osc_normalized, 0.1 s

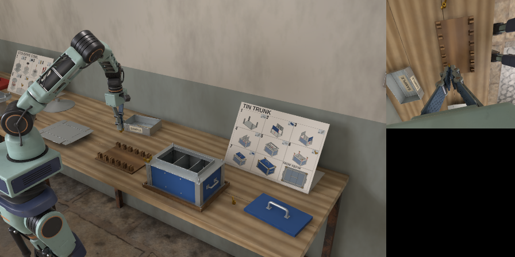R 511 5 160, 1 0 -100, -99 -13 -1, 3. Base. Camera -611 -1253 972, 72 53 -45, 58 -81 -3

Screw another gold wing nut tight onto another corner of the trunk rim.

[0.019, -0.148, 0.027, 0.003, 0.001, 0.161, 1.00, 0.000, 0.000, 0.000]
